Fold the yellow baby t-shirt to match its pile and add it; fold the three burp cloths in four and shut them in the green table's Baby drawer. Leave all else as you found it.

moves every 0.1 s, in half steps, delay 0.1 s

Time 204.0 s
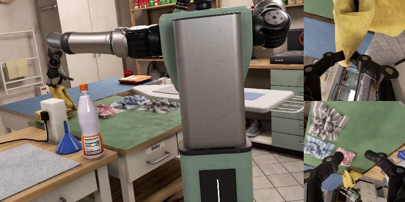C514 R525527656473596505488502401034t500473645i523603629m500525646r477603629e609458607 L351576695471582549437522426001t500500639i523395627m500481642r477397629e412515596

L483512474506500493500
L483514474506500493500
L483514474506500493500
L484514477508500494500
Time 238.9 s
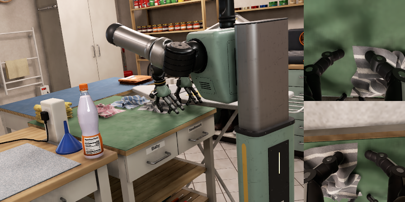C514 R532619702490599490575501433034t500473645i523602629m500525646r477603629e606514695 L504618670508599511425499566033t500527645i523398629m500476646r477398630e462511606

Rm500499501
hold
hold
Rt500504500m500497500 L501506498499500498500t500496500m500503500
R501504498499500498500t500505500m500495500 L501504498497502495500t500495500m500505500
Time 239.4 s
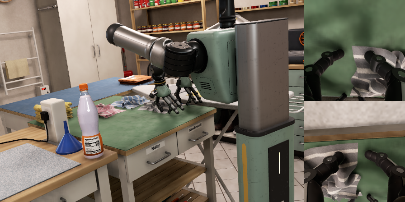C514 R532619702490599490575501433033t500474645i523602629m500525646r477603629e606514695 L504618670509599511425499566032t500526645i523398629m500476647r477398630e462511606

Rt500505500
R501504498499500498500t500505500m500495500 Lt500495500m500505500
Rt500505500m500495500 L504506495498500499500t500495500m500505500
Rt500505500m500495500 Lm500505500
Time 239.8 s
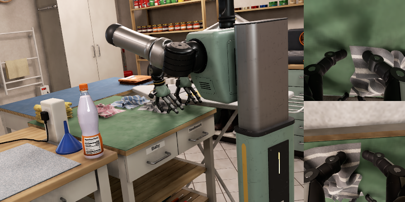C514 R531619702491599489575500434022t500479645i523602629m500519646r477603629e605514695 L504618670510599511426500567022t500521645i523398629m500482647r477398630e462511606

Rt500505500m500495500 L501504496t500496500m500505500
Rt500505500m500495500 L501504496t500496500m500505500
Rt500504500m500495500 Lt500496500m500505500
R503506497t500504500m500495500 Lt500496500m500505500
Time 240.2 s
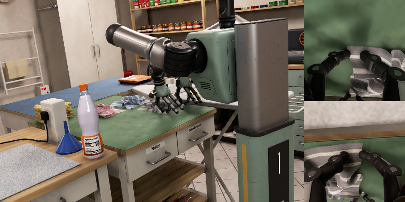C514 R531619702491599489575500434012t500484645i523602629m500513647r477603629e605514695 L504618670510599510426501567012t500517644i523398629m500487647r477398630e462511606

Rt500504500m500495500 Lt500496500m500505500
Rm500495500 Lt500496501m500505500
Rt500504501m500495500 Lm500505500
Rm500495500 Lt500496501m500506500
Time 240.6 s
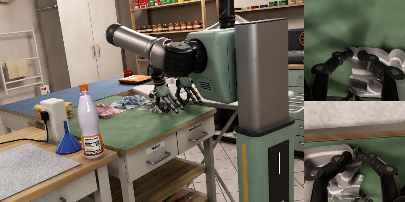C514 R531619702491599489575499434004t500488645i523602629m500509647r477603629e605514695 L504618670510599510426501567004t500513645i523398629m500492647r477398630e462511606

Rt500504501m500494500 Lt500495500m500506499
R503506497t500499500m500493499 Lt500495500m500507499
Rm500492499 Lt500497499m500505498
R502506499t500504498m500493497 Lt500493497i500502501m500512495r500502502
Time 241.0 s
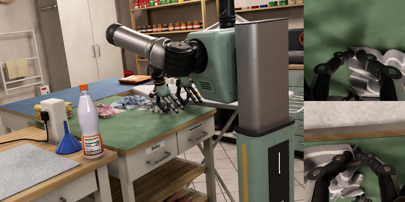C514 R532618702491599489575499434002t500488646i523602629m500507648r477603629e605514695 L504617670510599510426501567001t500512646i523398629m500493648r477398630e462511606

R501500498t500509497i500497503m500488494r500497502 L501500498t500489495i500505504m500518491r500506505
R500492500t500513495i500494505m500484491r500494505 L501492498t500488495i500508506m500520490
R501484498t500513495i500494505m500483491r500494505 L501486498t500489495i500507505r500506505
R501480496501500502500t500511496i500494505m500485493r500494505 L501482496501498502500t500493497i500504503m500512494r500506505
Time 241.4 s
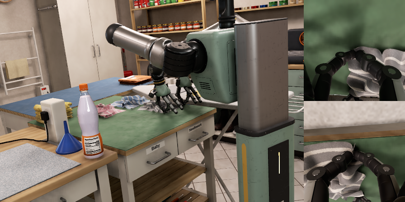C514 R532617702492599489575499434000t500489645i523598633m500506647r477598633e605513695 L504616670511599510426501567000t500509644i523409638m500499646r477403634e462511606

R501480496t500508497i500494505m500490495r500494505 L501480496t500495498i500501501m500508496r500507505
R502482499t500507498i500493505m500492496r500493505 L501482496t500494497i500499500m500510495r500507505
R501490498i500493505r500493505 L501490498t500492497m500512494
Rm500491496r500496503 Lt500491496m500514493r500505503
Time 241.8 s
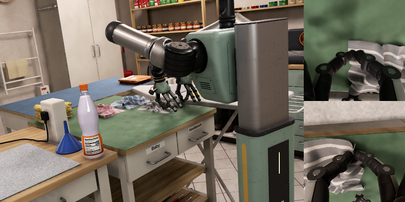C514 R532614702491599489575500434000t500489645i523591638m500507647r477591638e606511695 L504613670509599510425500566000t500510645i523411640m500497646r477411640e462509605

Ri500495503r500497502 Lt500490496i500502501m500515492
Ri500497501r500499500 Li500503502
Ri500498501r500501499 Lr500502501
Ri500498501r500499500 Lt500497497i500497498m500506495r500497498
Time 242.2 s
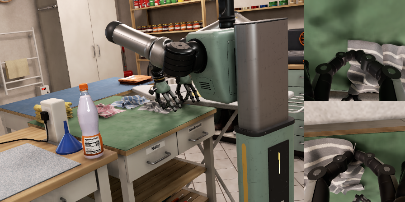C514 R532614702491599489575500434000t500490645i523586641m500507647r477588640e606511695 L504613670509599510425500566000t500509645i523413641m500497646r477414642e462509605

Ri500498501r500497501 Lt500510499i500492494m500489499r500489493
R501498498 Lt500518500i500485489m500478500r500484489
Rr500497502 Lt500518501m500478502r500486489
Lt500513501i500491493r500494495
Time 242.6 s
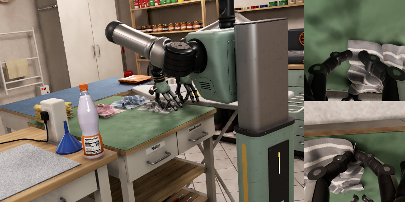C514 R532614702491599489575500434000t500489645i523584642m500507647r477586641e606511695 L504613670509599510425500566016t500519644i523404634m500485646r477403634e462509605

Lr500496496
Lt500502500m500498500
hold
hold
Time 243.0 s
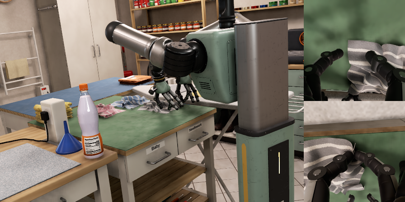C514 R532614702491599489575500434000t500489645i523584642m500507647r477584642e606511695 L504613670509599510425500566034t500527645i523398630m500475646r477398629e462509605

Lt500499500m500501499
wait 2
L503500497
L504502495
L506504495
L506506495
L506506493501500502500
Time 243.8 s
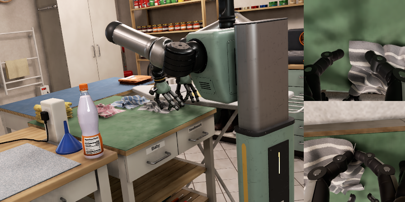C514 R532614702491599489575500434000t500489645i523584642m500507647r477584642e606511695 L505614669509599510425500566034t500527645i523398630m500475646r477397629e462509605

L506506493
L506506493
L506506493
L506506495502500501500
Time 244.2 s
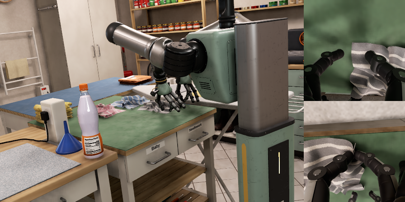C514 R532614702491599489575500434000t500489645i523584642m500507647r477584642e606511695 L506615669508599511425499566034t500527645i523398630m500475646r477397629e462510606

L506506495
L504504495
hold
L501500496
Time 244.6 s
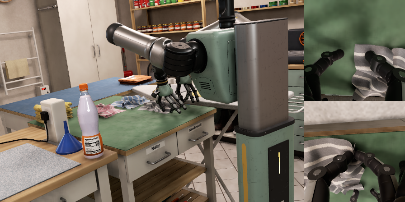C514 R532614702491599489575500434000t500490645i523584642m500507647r477584642e606511695 L507617668508599511425498566034t500527645i523398630m500475646r477397629e462511606

hold
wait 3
L501500498
L502504501
L502506501
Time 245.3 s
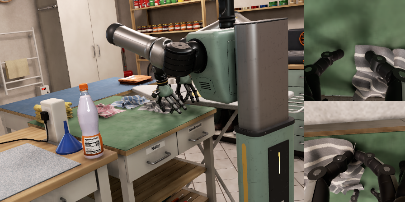C514 R532614702491599489575500434000t500490645i523584642m500507647r477584642e606511695 L507618668508599511425498566034t500527645i523398630m500475646r477397629e462511606

L501506498
L501506498m500500501
hold
hold
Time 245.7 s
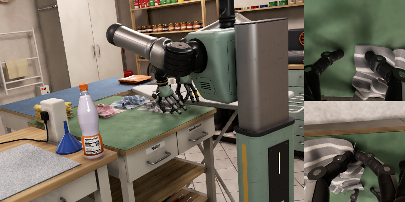C514 R532614702491599489575500434000t500490645i523584642m500507647r477584642e606511695 L507618668508599512425498566034t500527645i523398630m500475646r477397629e462511607

Lm500499501
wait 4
Lt500501501m500499502
hold
hold
hold
L501506498
hold
Lm500498501
Lt500501500
hold
hold
Lm500498501
hold
hold
hold
Lm500497501
hold
Lt500501499
hold
hold
hold
Lt500499501m500500501
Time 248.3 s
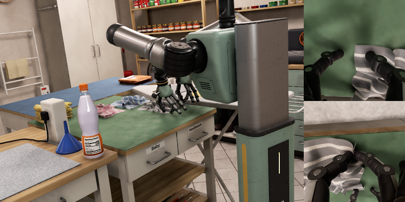C514 R532614702491599489575500434000t500490645i523584642m500507647r477584642e606511695 L507618668508599511425499566035t500527644i523398630m500475646r477397629e462511607

Lt500496501m500504501
Lm500504500
Lt500495500m500505500
Lt500494500m500505500
Lm500505500
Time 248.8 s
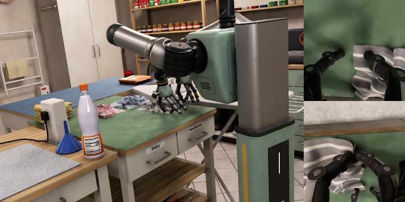C514 R532614702491599489575500434000t500490645i523584642m500507647r477584642e606511695 L507618668508599511425499566029t500524645i523398630m500477646r477397629e462511607

L501504496t500494500m500505500
Lt500494500m500505500
L502506494t500494499m500505500
Lt500494499m500505500
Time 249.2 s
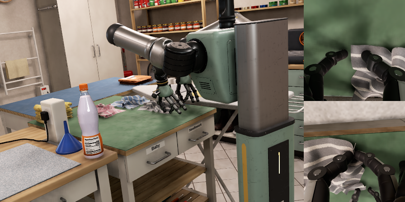C514 R532614702491599489575500434000t500490645i523584642m500507647r477584642e606511695 L507618669508599512425498566019t500520645i523398630m500483646r477397629e462511607

Lt500494499m500505500
Lt500495500m500505500
Lt500495500
Lt500496500m500504500
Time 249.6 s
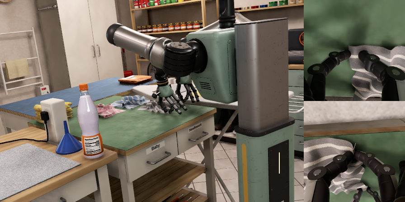C514 R532614702491599489575500434000t500490645i523584642m500507647r477584642e606511695 L507618668508599512425498566010t500515645i523398630m500487646r477397629e462511607

L501506496t500495500m500504500
Lt500495500m500505500
Lt500495500m500505500
Lt500495500m500505500
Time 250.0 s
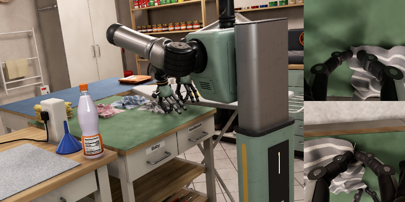C514 R532614702491599489575500434000t500490645i523584642m500507647r477584642e606511695 L507618668508599512425498566003t500512645i523398630m500491647r477397629e462511607

Lt500494500m500506500
Lt500499500m500506500
Lt500498499m500504499
Lt500493497i500501501m500511495r500502502
L499506498t500488495i500504504m500516492r500504504
Lt500486494i500508506m500519490r500506505
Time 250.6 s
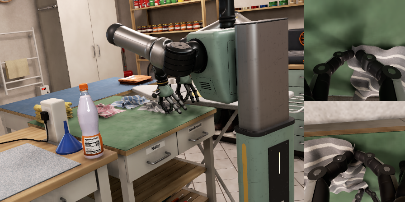C514 R532614702491599489575500434000t500490645i523584642m500507647r477584642e606511695 L507617668508599512425498566001t500511646i523398630m500493648r477398629e462511607

Li500508506m500519491r500506505
L501506496i500506505r500506505
Li500507504r500506505
Li500507504r500507505
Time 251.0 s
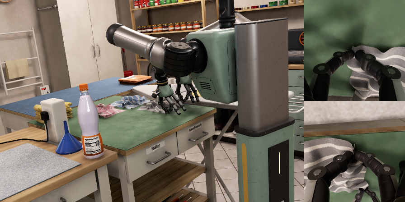C514 R532614702491599489575500434000t500490645i523584642m500507647r477584642e606511695 L507618668508599512425498566000t500510645i523406636m500493647r477404635e462511607

Li500507504r500507505
Li500507504r500504503
Li500507504r500504503
Li500507504r500502501
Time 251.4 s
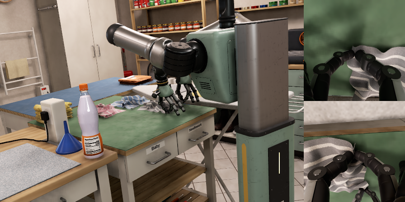C514 R532614702491599489575500434000t500490645i523584642m500507647r477584642e606511695 L507618668508599512425498566000t500510645i523414641m500493647r477411640e462511607

Li500506503r500501500
Lr500499499
Lr500502501
Lr500504502
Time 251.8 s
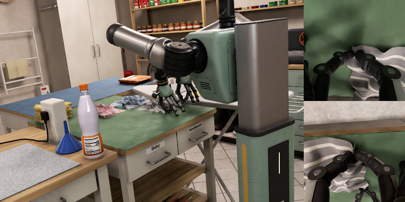C514 R532614702491599489575500434000t500490645i523584642m500507647r477584642e606511695 L507618668508599512425498566000t500510645i523421645m500493647r477413641e462511607

hold
Lr500503502
Lr500503502
Lr500503501
Lr500501500
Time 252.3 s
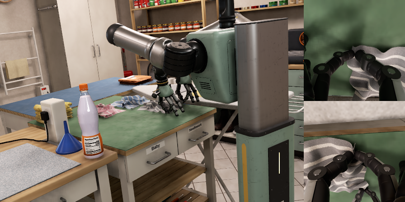C514 R532614702491599489575500434000t500490645i523584642m500507647r477584642e606511695 L507618668508599512425498566000t500510645i523422645m500493647r477417643e462511607

hold
Lr500502501
L501504496
L501498496
L501490496
L501486496
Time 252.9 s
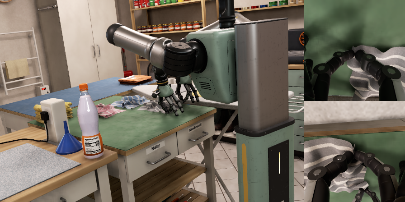C514 R532614702491599489575500434000t500490645i523584642m500507647r477584642e606511695 L507617668508599512425498566000t500510645i523422645m500493647r477421645e462511606

L501482496t500489495m500516492
L501480498t500492497m500511495
L501482498t500493498i500498499m500510496r500499499
L501490498i500496498r500497498
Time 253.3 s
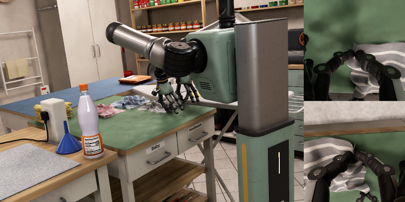C514 R532614702491599489575500434000t500490645i523584642m500507647r477584642e606511695 L507614668508599511425498566000t500510645i523422645m500493647r477421645e462509606

Li500495498r500496498
Li500496498r500496498
hold
Li500499499r500498499
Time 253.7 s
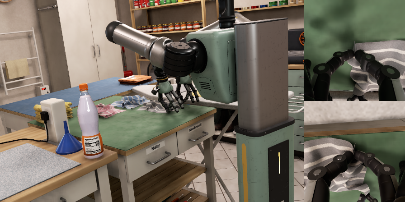C514 R532614702491599489575500434000t500490645i523584642m500507647r477584642e606511695 L507613668508599511425498566000t500509646i523417643m500492648r477417643e462509605

Li500499499
hold
hold
hold
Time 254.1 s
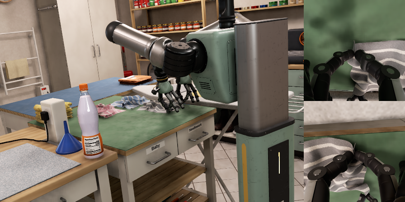C514 R532614702491599489575500434000t500490645i523584642m500507647r477584642e606511695 L507613668508599511425498566000t500509646i523416642m500492648r477416642e462509605

hold
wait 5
R504482495502500501500 L495482494499500502500
R505462489503500503500 L493464490501500502500
R509442484 L493446481503500503500
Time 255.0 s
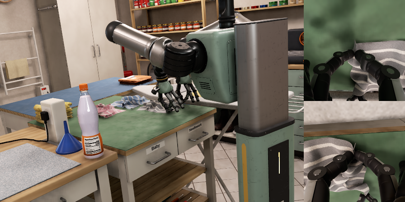C514 R532613702491599490575500434000t500490645i523584642m500507647r477584642e607510694 L507612668508599511425498566000t500509646i523416642m500492648r477416642e462508605

R512432479503500503500 L495436476503500503500
R511426478505500504500 L495430476503500503500e497458468
R512428479505500504500 L497432476503500503500e501456467
R513430477503500505500 L497432476503500505500
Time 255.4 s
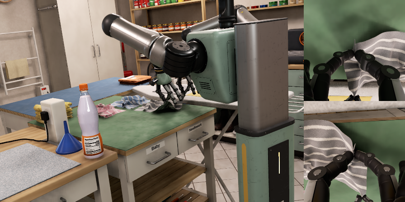C514 R534597698487599493575505434000t500490645i523584642m500507647r477584642e616501692 L505597663505599514425494566000t500510646i523416642m500492648r477416642e460497596

R515432475503500505500e532466484 L499434475503500505500
R517432476505500504500 L504434472503500505500
R518432474505500504500 L509434467503500505500
R517434470503500505500 L512434466505500506500
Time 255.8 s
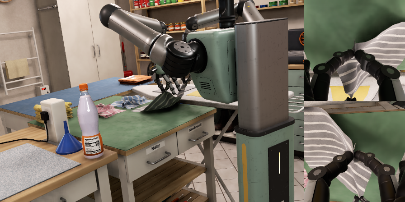C514 R537584694484599496574510434000t500490645i523584642m500507647r477584642e622495689 L505584658502599516425491566000t500510646i523416642m500492648r477416642e461491590

R519434470505500506500 L514434465505500506500
R520434473505500506500 L516434465505500506500
R522434473505500506500e533474478 L518434466505500506500t500493497m500511495e514462465
R520434475505500506500e532472476 L516434467503500505500i500501501r500501500e519462464
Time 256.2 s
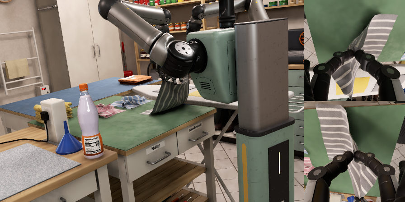C514 R542567687479598500573516434000t500490645i523584642m500507647r477584642e633489684 L509567650497598521426484565000t500510646i523416642m500492648r477416642e463481579

R520432475505500506500 L515432469503500505500
R519432476505500506500 L515432471505500506500i500500501r500500499
R519434478505500504500 L514434473505500506500i500499500r500499500
R519438478503500503500e527468464 L514438475505500506500e532458455
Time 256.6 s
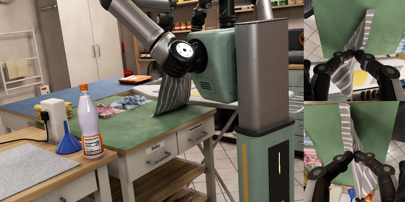C514 R546553682475597504573522435000t500490645i523584642m500507647r477584642e640484679 L512553644494597524427479565000t500510646i523416643m500492648r477417642e467474571

R518442480503500505500e528468460 L513444477505500506500i500498499e537458452
R515454484503500503500e520480475 L510456480503500505500e523474469
R509470490503500503500 L508470486
R501486496 L502484494i500498499
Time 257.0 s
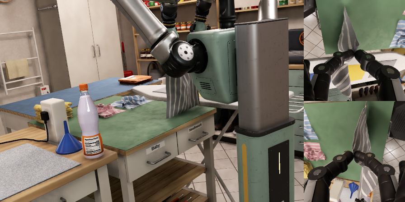C514 R550542679472596506572525435000t500490645i523584642m500507647r477584642e645479673 L514542640490596527428474564000t500510646i523414642m500492648r477416642e472468564

R500496500 L500496500500500500500i500498499
Li500498498
Li500497498
Li500498498
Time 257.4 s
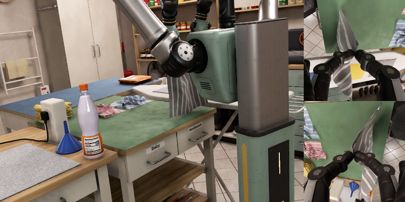C514 R550541679471596507572526435000t500490645i523584642m500507647r477584642e646479672 L515541640490596527428474564000t500510646i523412641m500492648r477416642e473467563

Li500501500
R499498496 Li500502501
L499498498i500504502
hold
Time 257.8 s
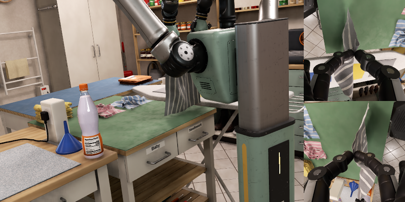C514 R550541679471596507572526435000t500490645i523584642m500507647r477584642e646479672 L515541639490596527428474564000t500510646i523412640m500492648r477416642e473467563

hold
hold
hold
hold
